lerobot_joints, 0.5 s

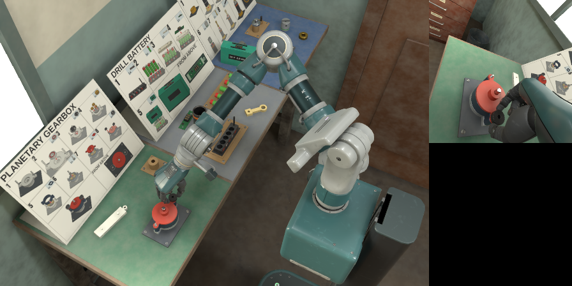R joints 117 31 -126 115 -94 26 -154, 477 41 89, 1 1 -100, 48 87 1, 13, tips 15 25 125, 15 64 126, 6 43 74, -10 40 66, -21 39 59. Torso joints 667. Base. Camera 39 548 1265, 29 -51 -81, -88 -47 -2
{"j1.pos": 116.6, "j2.pos": 30.6, "j3.pos": -125.9, "j4.pos": 114.7, "j5.pos": -94.4, "j6.pos": 26.3, "j7.pos": -154.1, "grip.pos": 14, "thumb_x.pos": 15.1, "thumb_y.pos": 25.4, "thumb_z.pos": 124.5, "index_x.pos": 15.3, "index_y.pos": 63.8, "index_z.pos": 125.9, "middle_x.pos": 6.5, "middle_y.pos": 43.3, "middle_z.pos": 74.1, "ring_x.pos": -10.2, "ring_y.pos": 40.4, "ring_z.pos": 65.9, "little_x.pos": -21.5, "little_y.pos": 39.1, "little_z.pos": 59.2, "t1.pos": 667.3, "forward.pos": 0.0, "left.pos": 0.0, "turn_left.pos": 0.0}

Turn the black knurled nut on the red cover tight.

{"j1.pos": 112.0, "j2.pos": 31.1, "j3.pos": -118.8, "j4.pos": 119.8, "j5.pos": -117.6, "j6.pos": 43.4, "j7.pos": -115.8, "grip.pos": 0, "thumb_x.pos": 15.9, "thumb_y.pos": 37.8, "thumb_z.pos": 122.3, "index_x.pos": 16.3, "index_y.pos": 53.3, "index_z.pos": 122.4, "middle_x.pos": 6.5, "middle_y.pos": 43.5, "middle_z.pos": 68.9, "ring_x.pos": -10.1, "ring_y.pos": 40.4, "ring_z.pos": 61.1, "little_x.pos": -20.5, "little_y.pos": 40.1, "little_z.pos": 54.5, "t1.pos": 667.0, "forward.pos": 0.0, "left.pos": 0.1, "turn_left.pos": 0.0}
